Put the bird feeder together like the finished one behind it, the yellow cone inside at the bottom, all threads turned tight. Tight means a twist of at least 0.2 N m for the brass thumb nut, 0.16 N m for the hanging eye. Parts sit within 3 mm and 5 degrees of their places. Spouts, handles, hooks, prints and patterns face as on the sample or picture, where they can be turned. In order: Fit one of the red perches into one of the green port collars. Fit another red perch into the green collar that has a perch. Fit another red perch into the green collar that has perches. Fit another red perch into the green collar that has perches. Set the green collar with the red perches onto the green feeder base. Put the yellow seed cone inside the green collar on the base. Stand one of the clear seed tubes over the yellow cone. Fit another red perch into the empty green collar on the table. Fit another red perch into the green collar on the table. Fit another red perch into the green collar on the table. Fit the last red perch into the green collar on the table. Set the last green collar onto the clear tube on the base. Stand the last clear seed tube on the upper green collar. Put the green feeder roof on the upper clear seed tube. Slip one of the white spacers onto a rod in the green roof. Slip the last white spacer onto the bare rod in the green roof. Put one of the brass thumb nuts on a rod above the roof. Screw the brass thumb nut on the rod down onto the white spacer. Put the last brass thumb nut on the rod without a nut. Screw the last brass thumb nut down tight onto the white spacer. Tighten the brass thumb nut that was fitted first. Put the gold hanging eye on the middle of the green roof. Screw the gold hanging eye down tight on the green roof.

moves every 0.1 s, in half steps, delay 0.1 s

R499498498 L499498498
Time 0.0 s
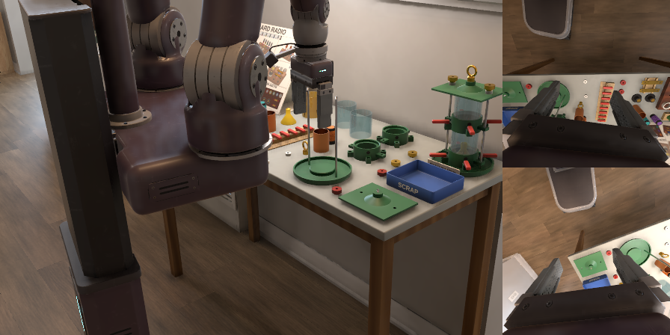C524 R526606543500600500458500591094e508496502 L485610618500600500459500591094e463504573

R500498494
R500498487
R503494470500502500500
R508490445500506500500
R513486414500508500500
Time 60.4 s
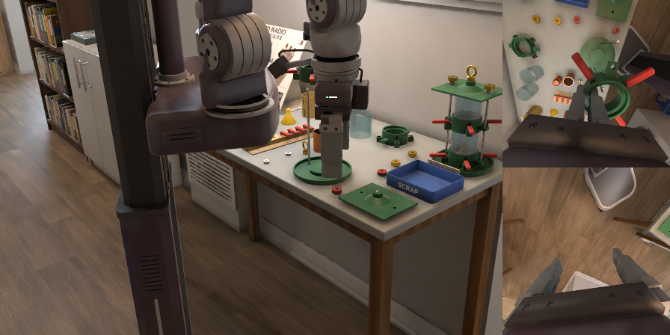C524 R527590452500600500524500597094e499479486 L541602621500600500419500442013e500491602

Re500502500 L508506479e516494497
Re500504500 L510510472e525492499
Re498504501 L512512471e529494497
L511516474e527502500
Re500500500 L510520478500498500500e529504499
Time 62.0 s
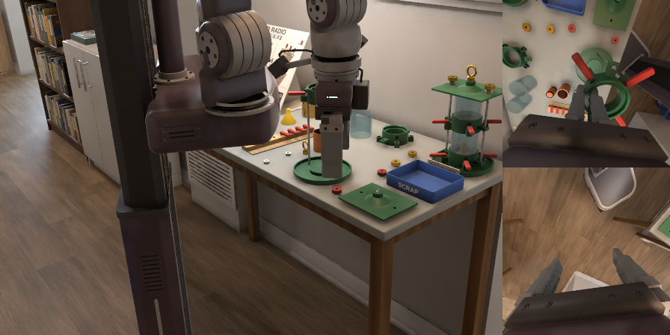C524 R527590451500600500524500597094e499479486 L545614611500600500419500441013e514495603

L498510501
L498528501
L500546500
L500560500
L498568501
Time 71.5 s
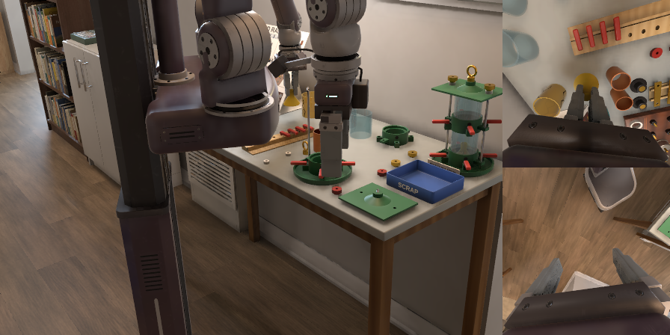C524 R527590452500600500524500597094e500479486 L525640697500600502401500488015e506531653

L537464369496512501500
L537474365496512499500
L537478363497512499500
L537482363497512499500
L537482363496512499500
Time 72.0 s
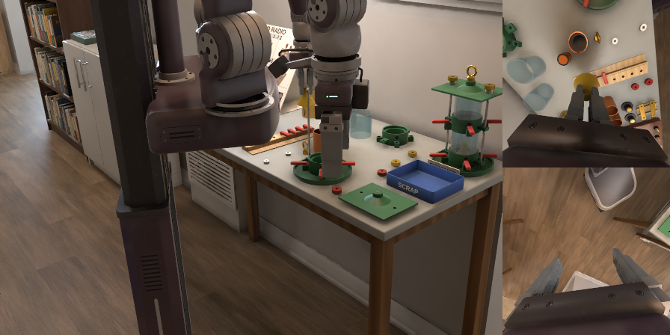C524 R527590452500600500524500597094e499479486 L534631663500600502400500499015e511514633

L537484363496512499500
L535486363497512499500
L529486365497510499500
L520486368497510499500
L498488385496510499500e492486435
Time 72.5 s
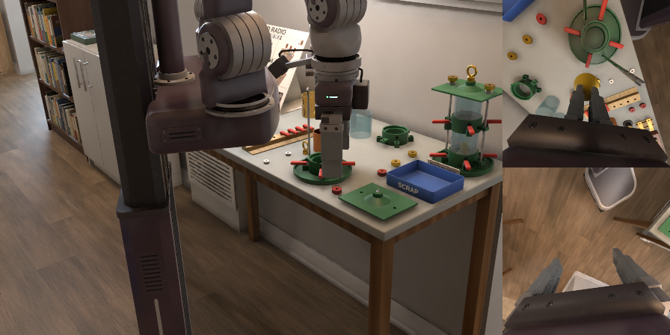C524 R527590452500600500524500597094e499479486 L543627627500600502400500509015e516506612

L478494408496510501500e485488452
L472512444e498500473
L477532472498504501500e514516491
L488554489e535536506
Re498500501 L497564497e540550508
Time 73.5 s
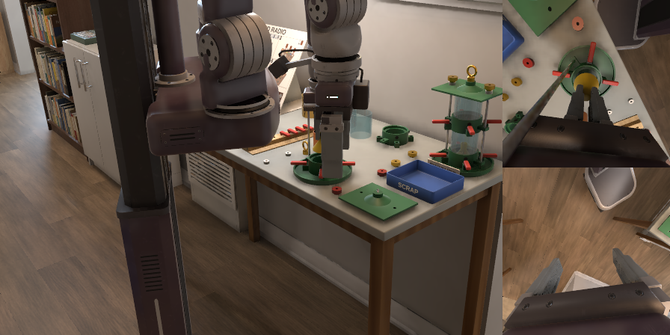C524 R527590451500600500524500597094e499479486 L538645606500600500401500516015e525519603

L500508500e503510501
Le501504502
hold
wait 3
L499500503
hold
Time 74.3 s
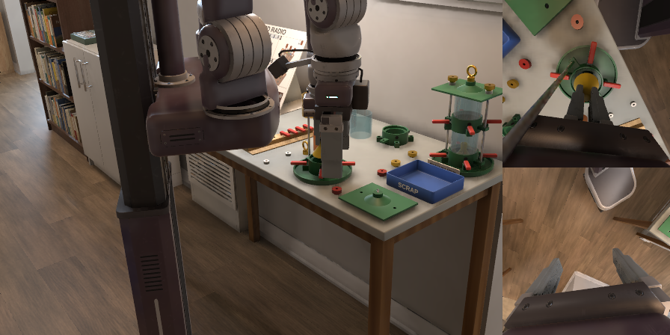C524 R527590451500600500524500597094e499479486 L538647606500600500401500516015e525521604

L499500503
hold
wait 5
L498500501
Re500498500 L498504501e493506498
L498506501e494510500
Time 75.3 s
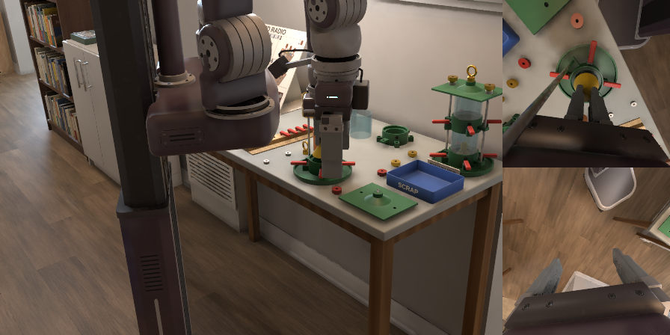C524 R527590451500600500524500597094e499479486 L538648607500600500401500516015e526522604

Re500498500 L498508501e494510500
L498512501e501514502
Re500498500 L500514500e503514501
L500516500
L498514501
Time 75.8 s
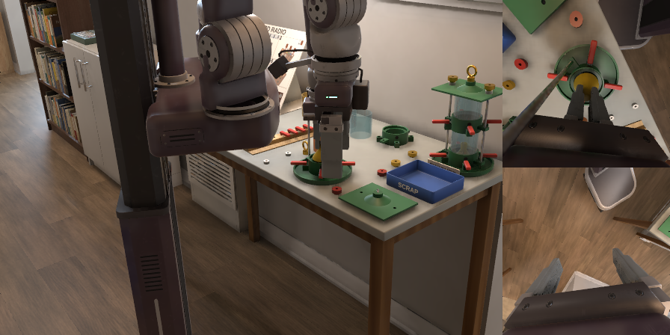C524 R527590451500600500524500597094e499479486 L538651607500600500401500516015e525525604

L498508501
hold
hold
L500504500
L500510500499502498500
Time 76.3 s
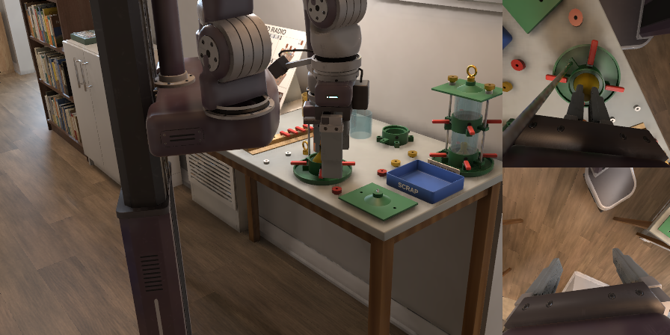C524 R527590451500600500524500597094e499479486 L538653607500600500401500516015e525527604

L501516502
L499520503
L498516501
L500510500
L499504498
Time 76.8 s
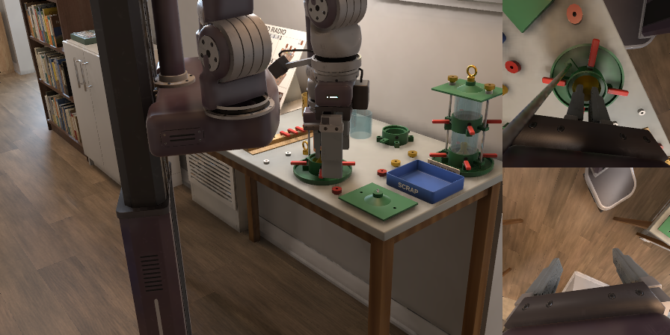C524 R527590452500600500524500597094e499479486 L538657607501600500401501517015e527531605

hold
hold
L498500501500500500514
L498498501
L498492501
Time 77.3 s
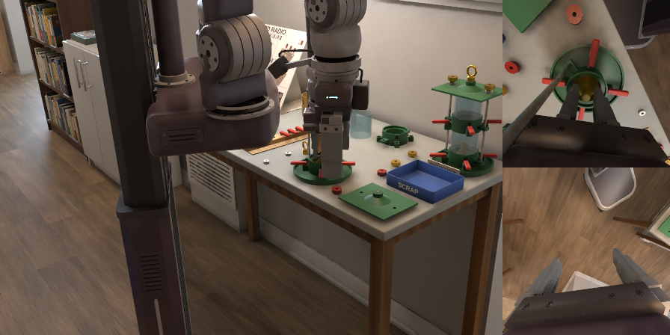C524 R527590452500600500524500597094e499479486 L538657607501600500401501517028e527531605

L498486501
L498470501
L500452500
L498438501
L498434501
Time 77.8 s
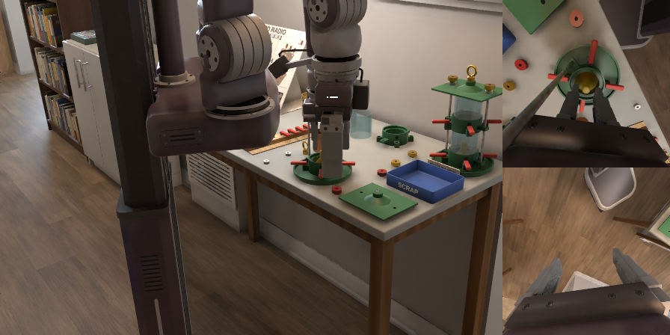C524 R527590452500600500524500597094e499479486 L538650607501600500402501517028e525525604

L498432501
L498432501
L498432501
Re500498500 L500436500e477446494
L512450505e496458499
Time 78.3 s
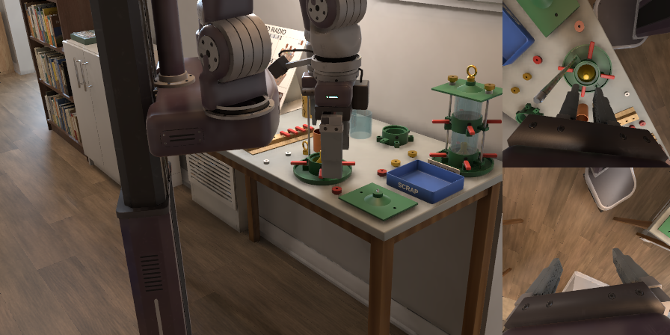C524 R527590451500600500524500597094e499479486 L538632607501600500402501517028e516510602

Re500500500 L528468510e509478503
L546488519
L558502530499502503500
L567512548500504500500
L569520567500506500540
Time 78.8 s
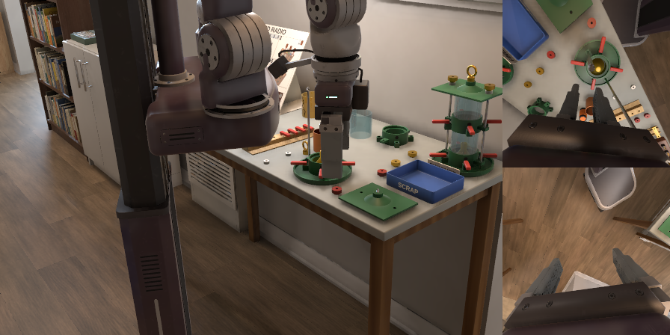C524 R527590451500600500524500597094e499479486 L549627612500600500402500518028e519505603

L558524593500508500540
L548526613502510499540
L541528624502510499521
L539528626502510499500
L539530626502510499500
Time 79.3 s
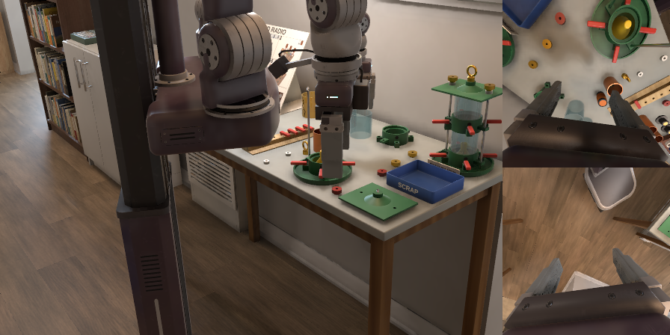C524 R527590452500600500524500597094e499479486 L564634638499600499403500526090e529517618

L538532622502510499500
L536528615502508499500
L530526604503508497500
L522528577503506497500
L513530548
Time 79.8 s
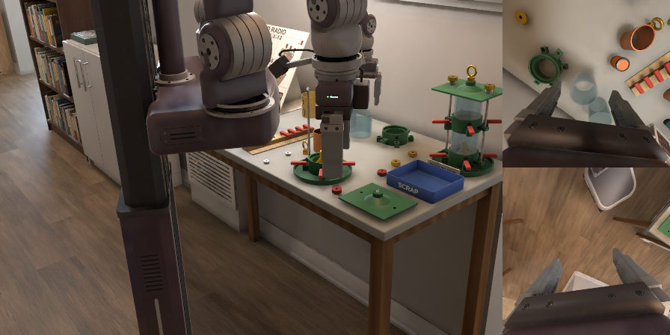C524 R527590452500600500524500597094e499479486 L574642668499600499406500534090e534536636

L507526523
L502518506
L500510500
L497506499
hold
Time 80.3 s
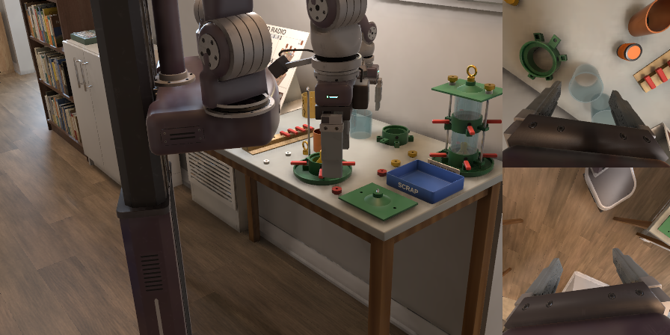C524 R527590452500600500524500597094e499479486 L576648672500600499406500534090e535544639

hold
hold
hold
hold
hold
L497498497
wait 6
L500504500500502500500
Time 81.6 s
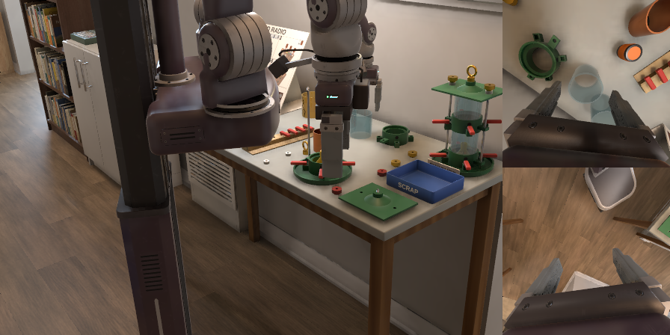C524 R527590452500600500524500597094e499479486 L575648672500600500406500534090e535544639

L501510502
L500518500
L500524500
L500530500
L497528499
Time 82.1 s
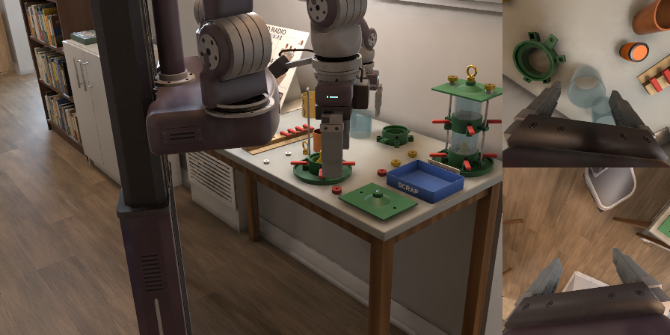C524 R527590452500600500524500597094e499479486 L576653672500600499406500535090e536548640

L497518499
L498506501
hold
L499498498
L499498498500500500475
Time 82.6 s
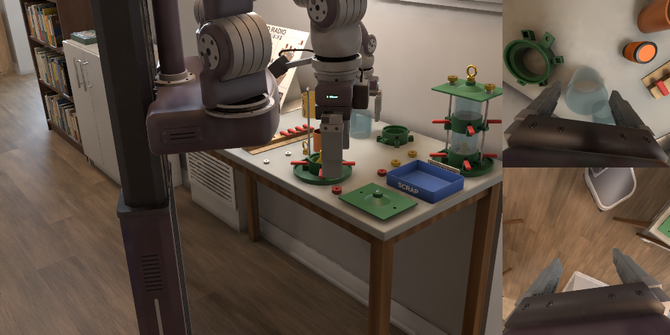C524 R527590452500600500524500597094e499479486 L576657672500600500406500535090e536552640

hold
hold
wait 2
L497498499502500499496
hold
hold
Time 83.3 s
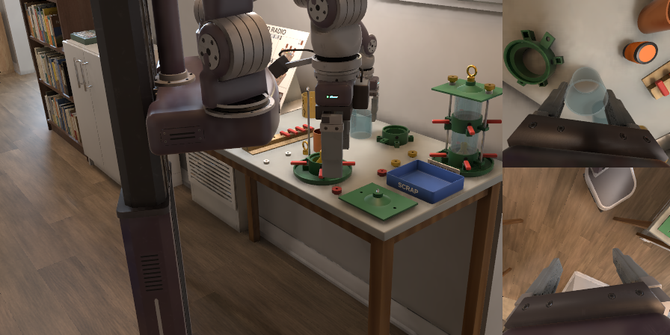C524 R527590452500600500524500597094e499479486 L576657672500600500406500535068e536552640

L497492499
L497484499
L497466497500504500500
L495444491500508500500
L488420474498520501500
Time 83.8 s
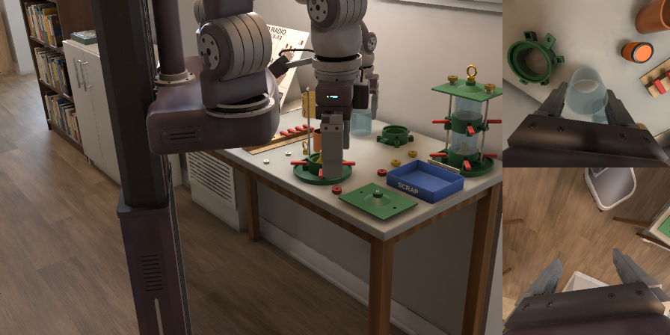C524 R527590452500600500524500597094e499479486 L576654672500600500407500536068e536549640

L477406455498534501500
L467400435500546500500
L460402420499552503500
L455410409499554503500
L453418404499554503500
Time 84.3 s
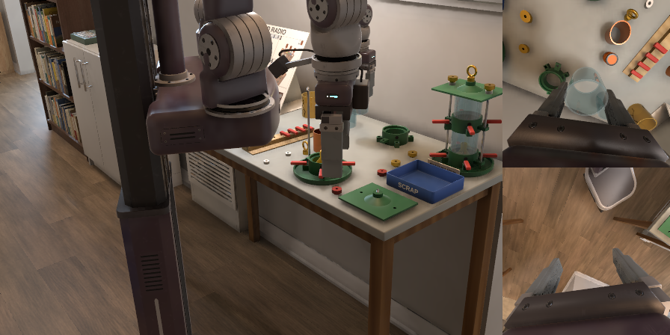C524 R527590452500600500524500597094e499479486 L569631659501600501423500564068e530523630

L450422400499554503500
L450424400497554503500
L448426399497554503500
L447428397497554503500
L447430397498554501500
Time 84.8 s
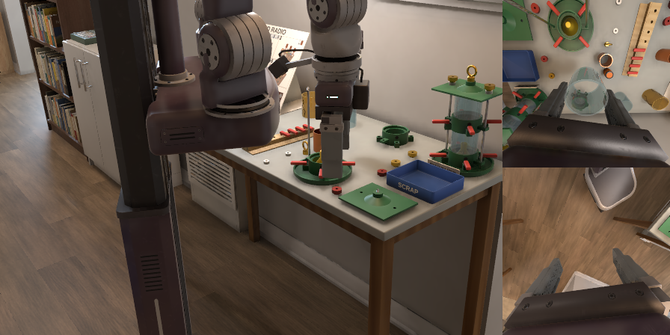C524 R527590452500600500524500597094e499479486 L557610634500600501463499593068e516500612

Re500502500 L446434402498554501500e432438442
L444440415497548503500
L447452431497542503500
L456476453498532501500
L468504470498520501500
